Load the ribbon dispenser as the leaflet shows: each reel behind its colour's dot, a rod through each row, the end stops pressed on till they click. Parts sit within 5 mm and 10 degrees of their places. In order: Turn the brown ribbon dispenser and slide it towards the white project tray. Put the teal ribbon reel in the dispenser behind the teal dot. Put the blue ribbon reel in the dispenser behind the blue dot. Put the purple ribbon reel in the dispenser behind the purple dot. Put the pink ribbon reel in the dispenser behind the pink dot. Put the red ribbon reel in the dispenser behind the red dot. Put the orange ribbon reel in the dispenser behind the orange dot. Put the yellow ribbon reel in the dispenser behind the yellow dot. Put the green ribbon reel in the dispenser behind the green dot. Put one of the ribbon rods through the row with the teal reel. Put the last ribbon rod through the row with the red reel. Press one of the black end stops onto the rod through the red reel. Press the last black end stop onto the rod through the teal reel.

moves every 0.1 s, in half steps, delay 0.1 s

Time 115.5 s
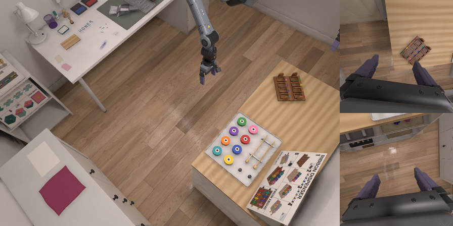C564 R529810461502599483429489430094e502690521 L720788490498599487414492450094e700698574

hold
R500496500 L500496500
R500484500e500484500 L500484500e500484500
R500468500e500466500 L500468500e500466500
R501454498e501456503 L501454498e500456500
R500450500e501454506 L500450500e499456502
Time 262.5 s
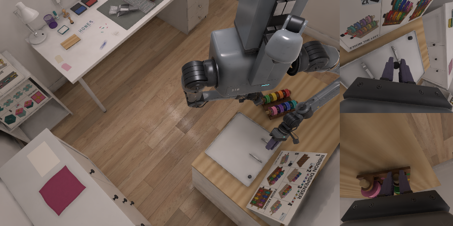C564 R618861443550585515472500596018e506790417 L614844357457577453418445484019e701748420

L580492553521478523500
L580492553521478523500
L578494556521480523500
L571496563521480523500
L562498569522478521500
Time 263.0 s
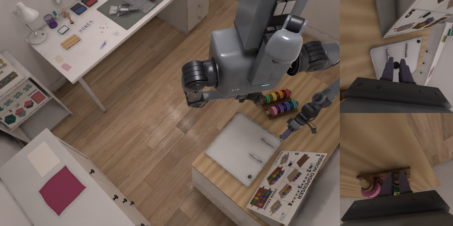C564 R618861443550585515472500596018e506790417 L636842372449575458438434457019e709727423

L554500578522478521500
L548500584522478521500
L544500586523480520500
L542502589523480520500
L542502589525480521500
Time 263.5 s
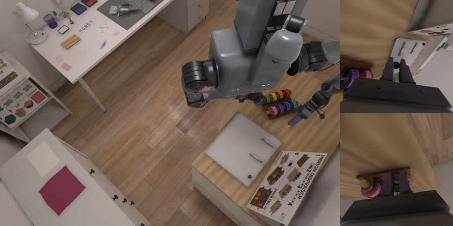C564 R618861443550585515472500596018e506790417 L651841394442572462464436433019e710716424

L542500589525480521500
L543500588526480519500
L542502589526480519500
L542502589526480519500
L542500589527482518500
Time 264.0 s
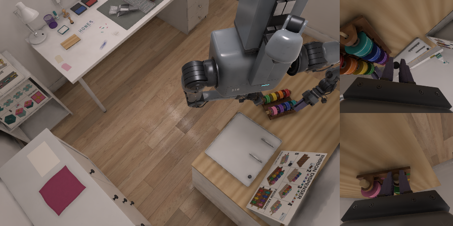C564 R618861443550585515472500596018e506790417 L662841419435569467490450414019e710716426

L542500589527482518500
L542502589528482516500
L540502588530482517500
L539506583528482516500
L536516581526484515500
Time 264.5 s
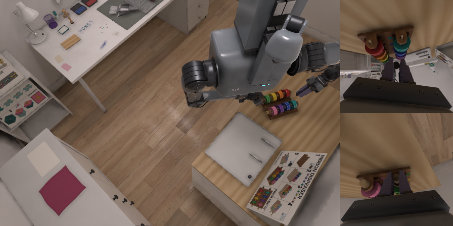C564 R618861443550586515472500596018e506790417 L674841444429565473513475404019e708723432

L527532565523486513500
L517546547520488510500
L509548530514490507500
L503542517509494504500
L500528507506498502500
